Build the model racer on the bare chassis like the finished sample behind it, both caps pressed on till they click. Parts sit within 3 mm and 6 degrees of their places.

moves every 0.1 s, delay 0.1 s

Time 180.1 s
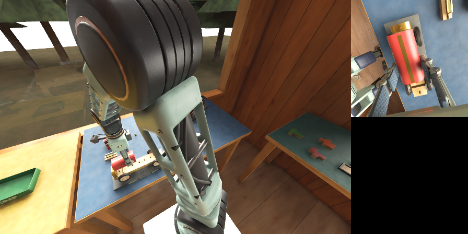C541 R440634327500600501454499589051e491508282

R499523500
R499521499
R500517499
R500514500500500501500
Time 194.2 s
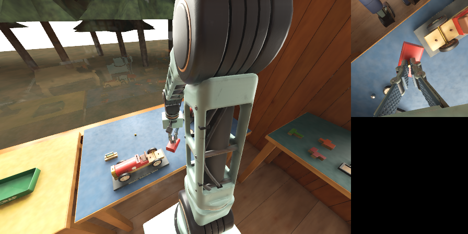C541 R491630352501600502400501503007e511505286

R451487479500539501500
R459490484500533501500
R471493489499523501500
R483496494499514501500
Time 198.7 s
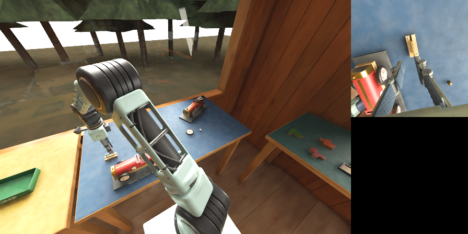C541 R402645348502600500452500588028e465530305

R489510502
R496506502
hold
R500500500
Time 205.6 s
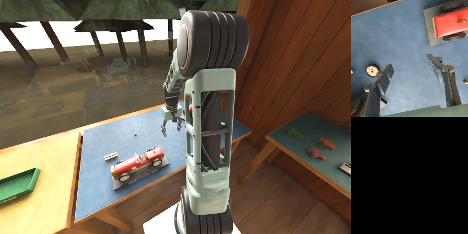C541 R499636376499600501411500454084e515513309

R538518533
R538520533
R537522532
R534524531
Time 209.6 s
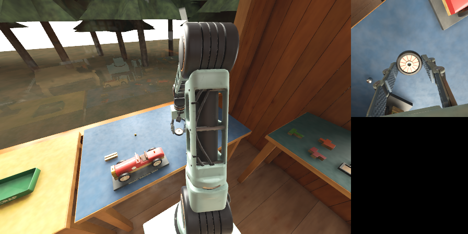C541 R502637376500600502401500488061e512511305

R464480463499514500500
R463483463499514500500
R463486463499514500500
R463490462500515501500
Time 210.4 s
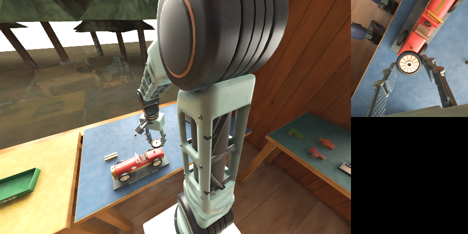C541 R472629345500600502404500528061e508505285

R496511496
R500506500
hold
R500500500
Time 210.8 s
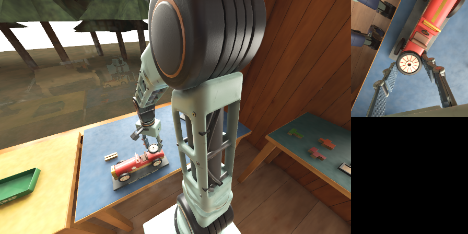C541 R470633343500600501405500530061e506505287

hold
R500501500
R500506500
R500512500
R500514500
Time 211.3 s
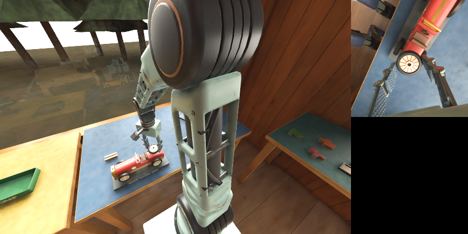C541 R470634343500600501405500530061e506506288

R500512500500500501500
R500509500
R500507500
R500506500
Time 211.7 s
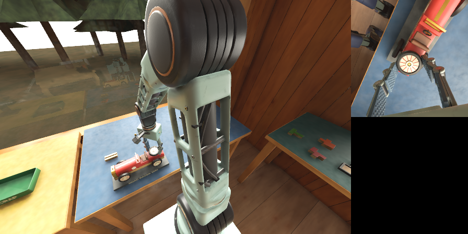C541 R470640343499600501405499530061e504507291

R500505500
hold
R500501500
hold
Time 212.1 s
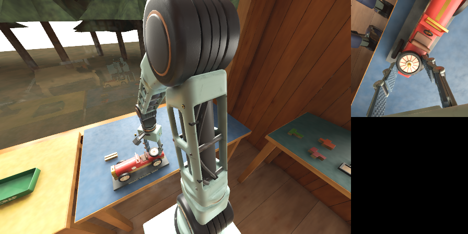C541 R470641343500600501405499530061e504507292

hold
R500501500500500500515
hold
hold
hold
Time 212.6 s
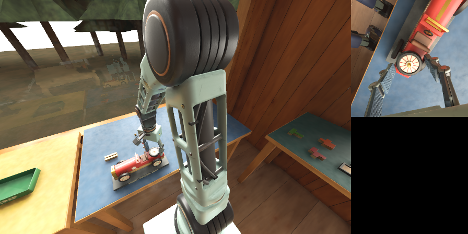C541 R470641343500600501405499530076e503507292

R501493501
R503482503
R512477509500500500466
R524481519
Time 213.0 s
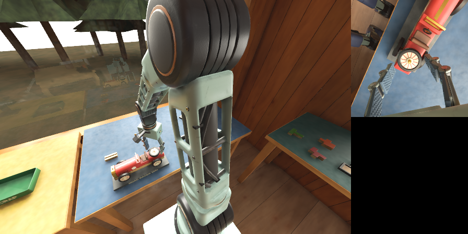C541 R471636344500600501405499530076e505506290

R533490527
R539497532
R543502535
R543505535
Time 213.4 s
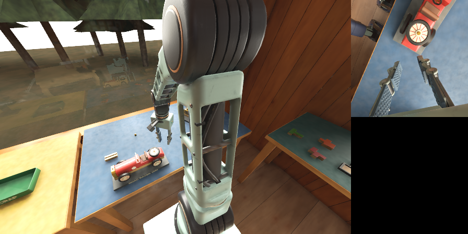C541 R486633356499600501405499530042e509506291

R544508535
R543509534
R543510534
R542511534
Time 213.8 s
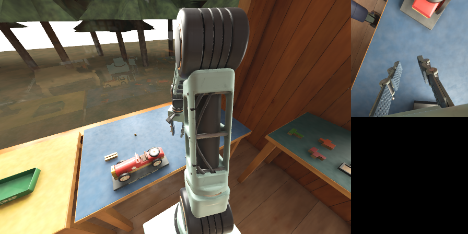C541 R505636372499600500405499530042e511510302

R541513534e515515529
R541514534501501499500
R542514534
R541514533
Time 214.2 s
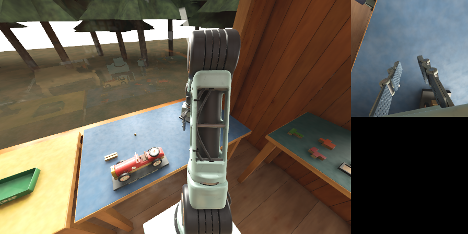C541 R524641386500600500405500531042e517516315

R541516533
R541518533
R536519530
R530518525
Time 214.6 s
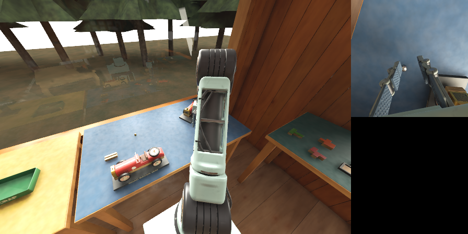C541 R543650402500600500405500531042e527530332

R520515517
R510510508
R504505504
R501502501
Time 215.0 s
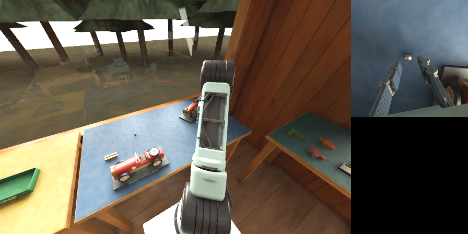C541 R549655407500600501405500531042e530535336

hold
hold
hold
R500508497
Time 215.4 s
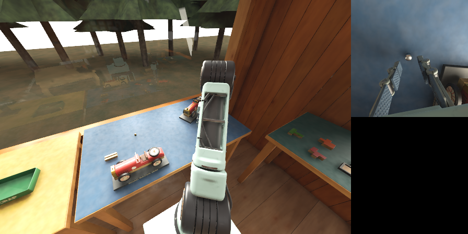C541 R549655407500600501405500531042e530535336

R500516495
R500517496
R500513499
R500510500
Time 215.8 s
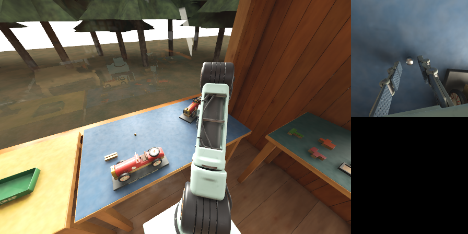C541 R549661406500600501405500531042e531537337

R500506500
hold
hold
R500500500500501500467
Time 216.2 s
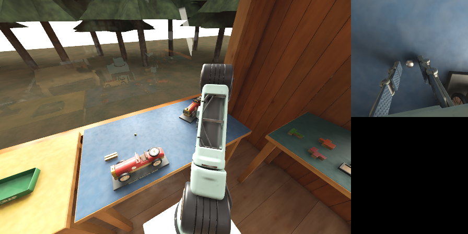C541 R549663406500600501405500531042e531538338

hold
hold
hold
hold
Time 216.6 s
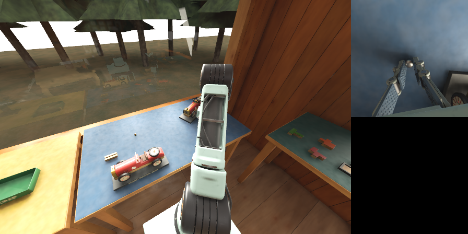C541 R549663406500600501405500532019e531538338

hold
R499499500
R497491498
R493482494
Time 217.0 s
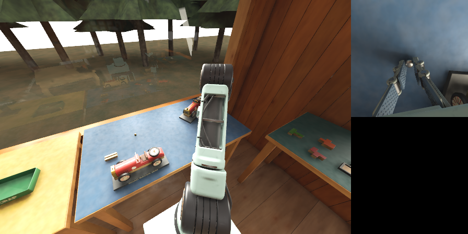C541 R549662405500600501405500532018e531538338

R482477485
R470477476
R462477471
R459478468
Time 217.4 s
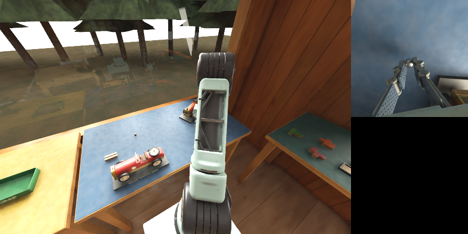C541 R538651396501600502405500532018e524526328

R459480468
R459480468499499501500
R459481468
R459482467
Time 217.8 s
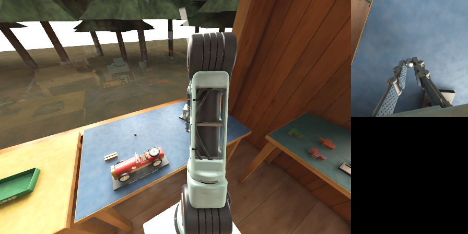C541 R519643382500600502405499531018e516515314

R458483467
R458483467
R459484467
R458484467499500500500
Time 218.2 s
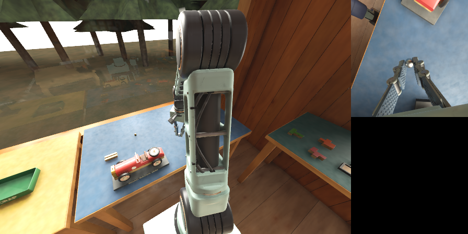C541 R504636369500600502405499531018e512510303

R458486468
R457487467
R457490466
R459493467
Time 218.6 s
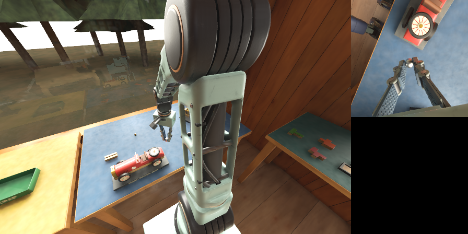C541 R483630353501600502405500531018e509505288

R464499472
R472505478
R483508488
R493508495
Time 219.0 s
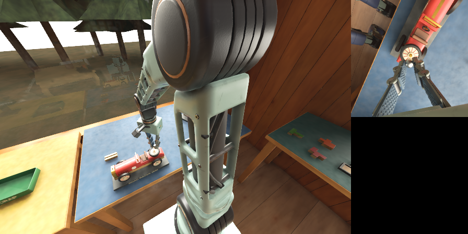C541 R471630344501600501405500531018e508505285

R498505499
hold
hold
hold
R500504500
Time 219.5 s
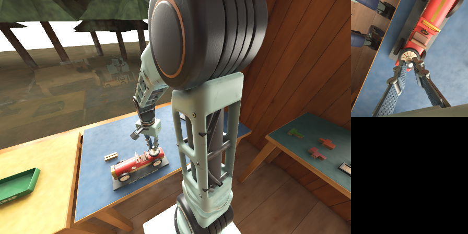C541 R470632343500600501405500531018e507505286

R500508500
R500509500
R500507500
R500506500
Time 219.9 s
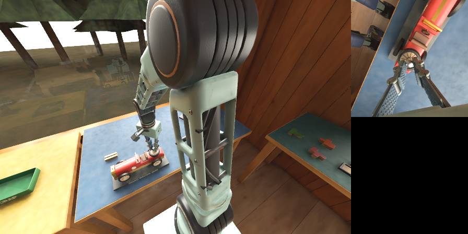C541 R470635343500600501405500531018e505506288

R500505500
hold
R500501500
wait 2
R500501500500500500513
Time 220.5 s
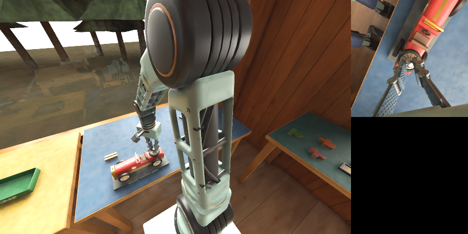C541 R470637343500600501405500531018e505506289

hold
hold
hold
R500496500
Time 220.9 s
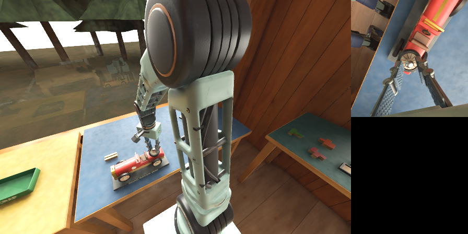C541 R470637343500600501405500531031e505506289

R500490500
R500489500
R500493500
R500497500
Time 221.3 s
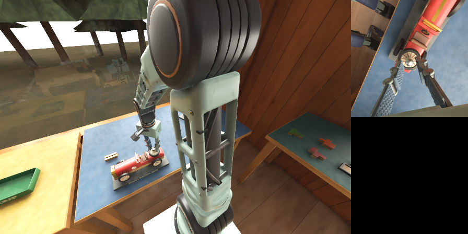C541 R470634343500600501405499531031e506505287

R500499500
hold
R500500500500500500468
hold
